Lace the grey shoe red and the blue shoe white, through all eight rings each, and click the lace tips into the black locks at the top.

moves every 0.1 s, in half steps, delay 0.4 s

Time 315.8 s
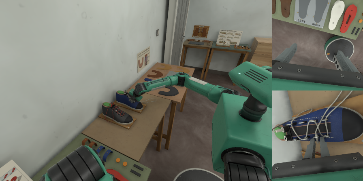C533 R490686493461583540576554463006e598639506 L481617278501600500540500592110e548597225

R493498481
R492496467495494497500
R497492455485484491500
R505490445475472484500
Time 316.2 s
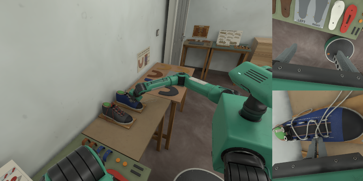C533 R490686492461583540576554463006e597639506 L481617278501600500540500592110e548597225

R516492434469462477500e495494497
R529502427473454474500e495496497
R542518419483450471500e485504491
R553534415492450469500e480510486
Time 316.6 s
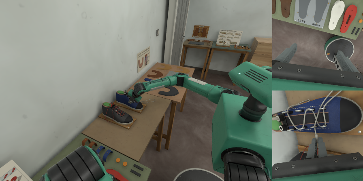C533 R489685483463589527583545468006e595639504 L481617278501600500540500592110e548597225

R557540414499450469500
R557540414501450471500
R555540414501454473500
R549536418500464477500
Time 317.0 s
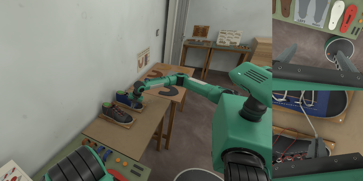C533 R497689466478598504597522496006e593639503 L481617278501600500540500592110e548597225

R542530421499478486500e471514476
R533524428499490494500e479510483
R529520433
R516516459
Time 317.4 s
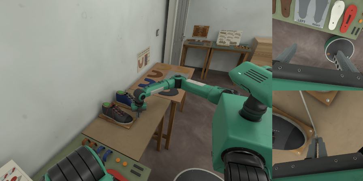C533 R508697447497600500596502528006e587643498 L481617278501600500540500592110e548597225

R503516497500500500500
R495516522
R494514526
R496510517
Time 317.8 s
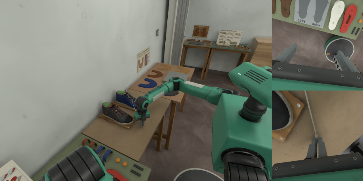C533 R514702434500600500595500533006e583645495 L481617278501600500540500592110e548597225

hold
hold
hold
hold
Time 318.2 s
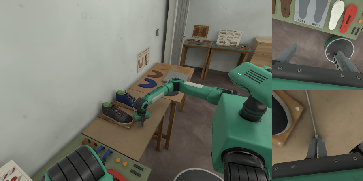C533 R512705438500600500594500533006e584647496 L481617278501600500540500592110e548597225

hold
hold
hold
R502498501500500500510
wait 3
R501496504
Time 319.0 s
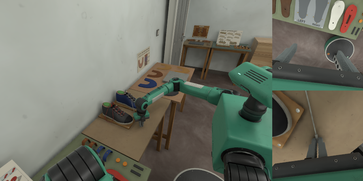C533 R512706438500600500594500533013e584647496 L481617278501600500540500592110e548597225

R499494511
R494494518
R494496524
R494500526
R497504519
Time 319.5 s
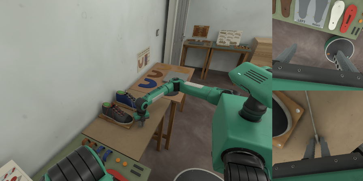C533 R512705438500600500594500533016e585646496 L481617278501600500540500592110e548597225

R499504511
hold
hold
hold
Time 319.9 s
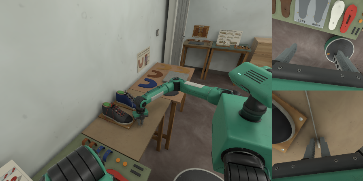C533 R510705443500600500595500533016e586646497 L481617278501600500540500592110e548597225

R502500501500500500484
hold
hold
hold
R503488497
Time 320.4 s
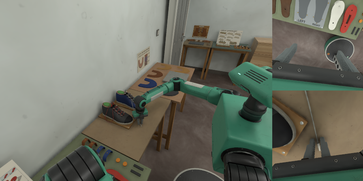C533 R510706444500600500594500533015e586646497 L481617278501600500540500592110e548597225

R504468491
R509454469500492500500
R517454438500480500500e478478485
R524460407500470500500e464480472
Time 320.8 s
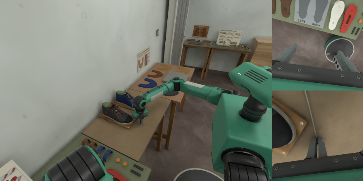C533 R510705444501600500594499533006e586646497 L481617278501600500540500592110e548597225

R526466388500462500500e455488462
R528470382500458500500e449488453
R531470379498458500500
R531470379498458500500
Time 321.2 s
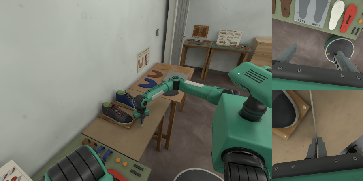C533 R513696431500600500589500545006e581642494 L481617278501600500540500592110e548597225

R530472381500458500500
R524472405500458500500
R511470444502456500500
R494468501504458501500
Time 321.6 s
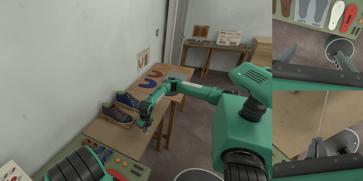C533 R519690405500600500571500571006e570639482 L481617278501600500540500592110e548597225

R478470559505462503500
R467474597505466503500e530474544
R462474611507466502500e533472548
R462474611509466502500
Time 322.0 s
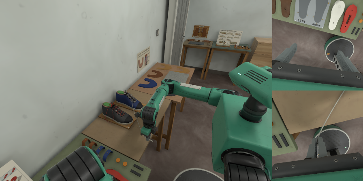C533 R521683393500600502545498589006e563636473 L481617278501600500540500592110e548597225

R462472611509466504500
R464474612509466504500
R464474612507466504500
R466474612507464502500
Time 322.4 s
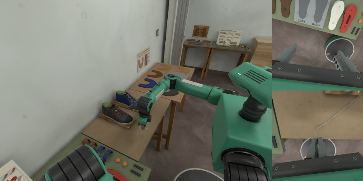C533 R512678415497600506520494598006e571630484 L481617278501600500540500592110e548597225

R466472612509464502500e529478526
R466474610509464504500e526478522
R465476608510464506500
R467480605511460510500
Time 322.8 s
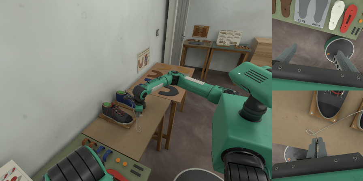C533 R504673439493599510494489599006e579628492 L481617278501600500540500592110e548597225

R466486601514454515500
R466494593516448523500
R467506581517444529500
R475516572517440535500e560526541
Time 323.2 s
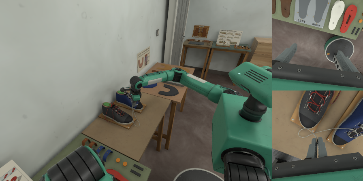C533 R496668462487598514467482593006e585624498 L481617278501600500540500592110e548597225

R485522565513442536500e573534544
R497524561509446535500e581536542
R506526556506452532500
R510520547503460528500
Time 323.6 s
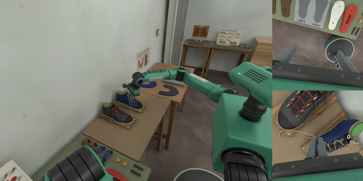C533 R489669480462591515439463570006e596628505 L481617278501600500540500592110e548597225

R512518538501470522500
R508512525501480514500
R505504511
hold
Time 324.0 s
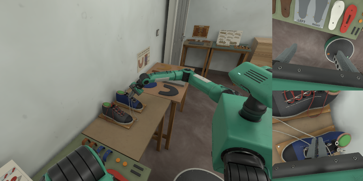C533 R489675492439579501429445543006e612635513 L481617278501600500540500592110e548597225

hold
R502498500
hold
hold
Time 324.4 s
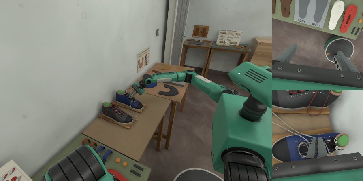C533 R490677495434575495429440536006e617638515 L481617278501600500540500592110e548597225

R502500501
R501500504
R502502508
R500504508
R500504508
R501502506
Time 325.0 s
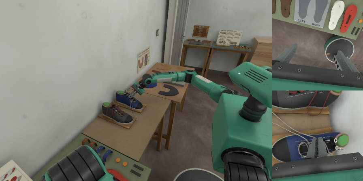C533 R490677496435575496429440536006e617638515 L481617278501600500540500592110e548597225

R502502508
R504502509
R505502511
R505500511
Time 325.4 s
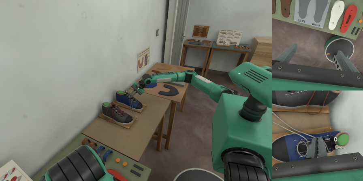C533 R489678497435576495429440536006e617638515 L481617278501600500540500592110e548597225

R504500509
R504502507
R501502506
R502502508
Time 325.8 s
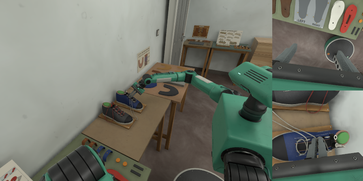C533 R490678499435576495429440536006e617639515 L481617278501600500540500592110e548597225

R504500507
R507496504
R507496502
R505496503
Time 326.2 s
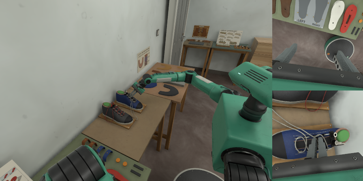C533 R490679501435576495428440536006e618639515 L481617278501600500540500592110e548597225

R503498505
R504500507
R504500507504504499500
R503502505513512495500
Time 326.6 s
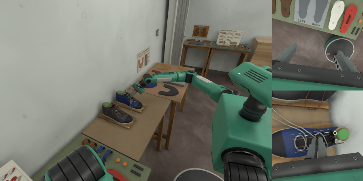C533 R491679502435576495429440536006e619639515 L481617278501600500540500592110e548597225

R501504504522516488500
R500504502523518486500
R501502504524520488500
R501502506522520490500
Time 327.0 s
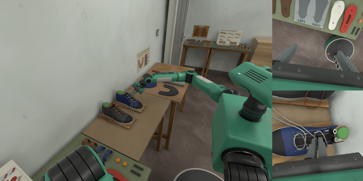C533 R491680503435576499429440537006e618639515 L481617278501600500540500592110e548597225

R501500506515514492500e473484490
R503500503507506496500
hold
hold
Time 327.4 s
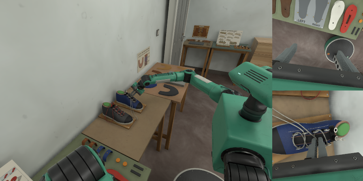C533 R490681504444580521429440536006e611636513 L481617278501600500540500592110e548597225

R503500503500500500510
R503500503500500500508
hold
hold
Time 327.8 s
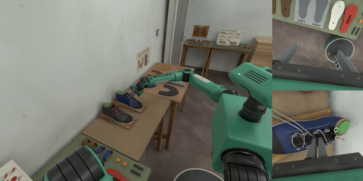C533 R490681504446580527429440536006e610634512 L481617278501600500540500592110e548597225

R504498501
R510490498
R516482496
R522480505
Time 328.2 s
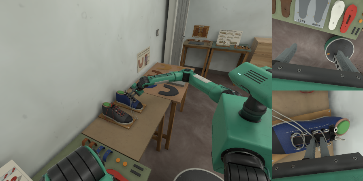C533 R490681504446580527429440536013e610634512 L481617278501600500540500592110e548597225

R523486517
R518494522
R514498523
R510500514
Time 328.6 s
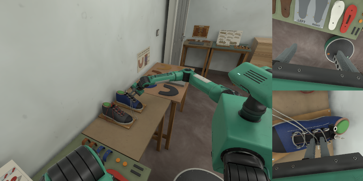C533 R492678504446580527429440536014e612633513 L481617278501600500540500592110e548597225

R505498505
R502498500
hold
R500500500498500500500
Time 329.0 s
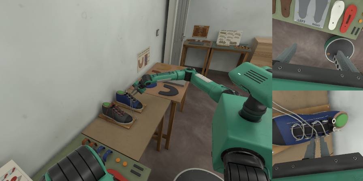C533 R495677509447580527429440536014e615633514 L481617278501600500540500592110e548597225

R501504504491498504500
R499508504484494510500
R498512507482494511500
R494512508484494510500
R493512504489496507500
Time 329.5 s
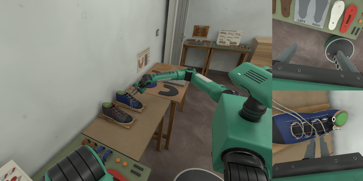C533 R495678509446580526429440537014e616634515 L481617278501600500540500592110e548597225

R492510502
R496506499
hold
hold
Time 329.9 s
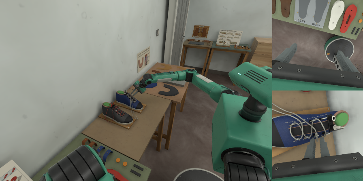C533 R494681510440579514431440541014e619637515 L481617278501600500540500592110e548597225

R502500500500500500487
hold
R502498500
hold
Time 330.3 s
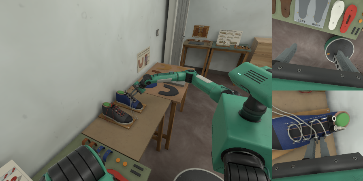C533 R493682510439578513432440542013e618637515 L481617278501600500540500592110e548597225

R505498505
R511498518
R522496530500504494500
R535492532500512482500
R549492533498524468500e487470497
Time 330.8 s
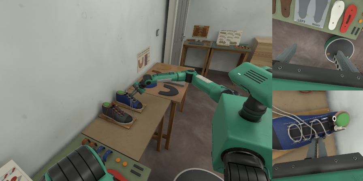C533 R493682510439578513432440542006e619638515 L481617278501600500540500592110e548597225

R563494530496532458500
R576506524489540457500
R589528519483544463500
R597544515476546471500
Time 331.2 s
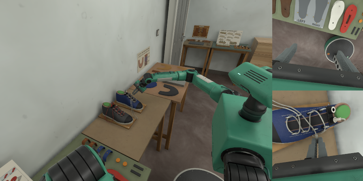C533 R498681516448584516429447546006e619634516 L481617278501600500540500592110e548597225

R600550514473546476500
R600552512472546480500
R596550513475542482500e544510510
R591544516480532484500
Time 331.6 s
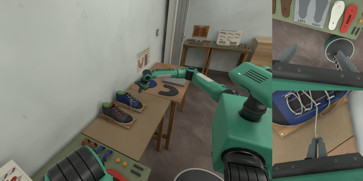C533 R515685521479596519435472571006e621633516 L481617278501600500540500592110e548597225

R583532520487520491500
R578526522
R569520522
R543518516500502500500
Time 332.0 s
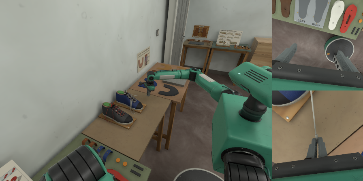C533 R536696524497600504459495591006e632635518 L481617278501600500540500592110e548597225

R504516501
R479516491
R477514489
R486508493
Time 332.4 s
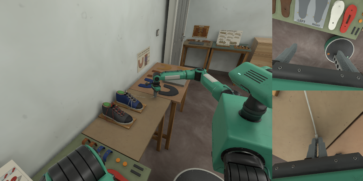C533 R552702529500600500465500594006e644637520 L481617278501600500540500592110e548597225

R496502499
hold
R502498500
hold
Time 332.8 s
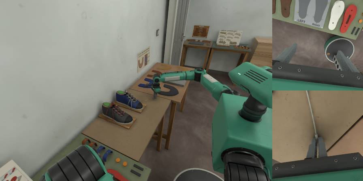C533 R548705528500600500466500594006e640638519 L481617278501600500540500592110e548597225

hold
R502498500500500500510
hold
hold
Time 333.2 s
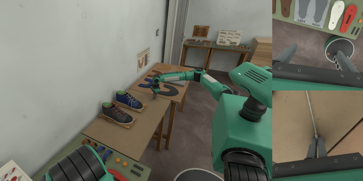C533 R548706528500600500466500594006e640638519 L481617278501600500540500592110e548597225

hold
R498496499
R491494496
R482494492
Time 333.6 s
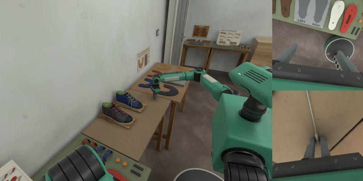C533 R548706528500600500466500594016e639638519 L481617278501600500540500592110e548597225

R477496489
R477500491
R484504492
R491504496
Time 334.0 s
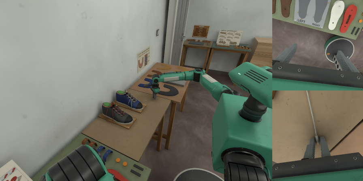C533 R546705527500600500466500594016e637638519 L481617278501600500540500592110e548597225

hold
hold
hold
R502500500500498500484
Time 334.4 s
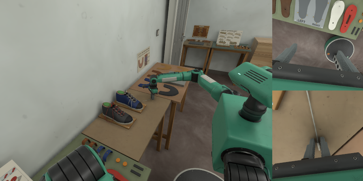C533 R542706525500600500466500594016e633639518 L481617278501600500540500592110e548597225

hold
R501500498500500500500
hold
R506488500
R511470501
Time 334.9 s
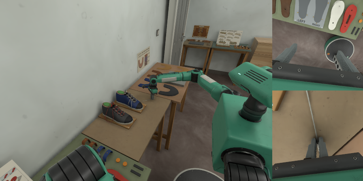C533 R541706525500600500465500594006e633639518 L481617278501600500540500592110e548597225

R530456497500508500500e524478504
R558458483500522500500
R583464471498536500500
R602474462498544500500
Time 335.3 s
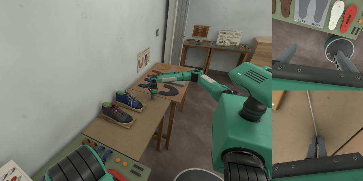C533 R542703525500600500465500594006e634638519 L481617278501600500540500592110e548597225

R612478460498548499500
R615480457498548499500
R609478458498548499500
R601480460498548499500
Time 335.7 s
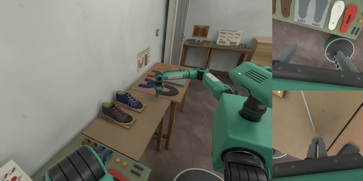C533 R558695520499600500488499599006e651634520 L481617278501600500540500592110e548597225

R563474472498548500500
R500464490497548503500
R441460504495546505500
R406458513496542507500e419496520
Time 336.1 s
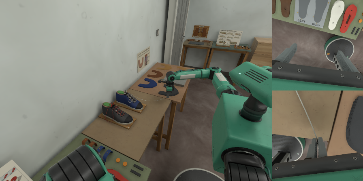C533 R581691511500600500524500597006e674633516 L481617278501600500540500592110e548597225

R393458518496540509500e408492519
R391456519496540509500e405492516
R393456517496540509500e405494509
R393456517498540509500e406492503
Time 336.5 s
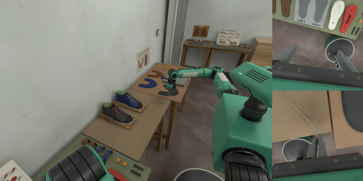C533 R572683511496600498555504583006e667632518 L481617278501600500540500592110e548597225

R391456517499540511500e407490499
R391456517497538511500e403486493
R395458516497540511500
R396460514499542513500
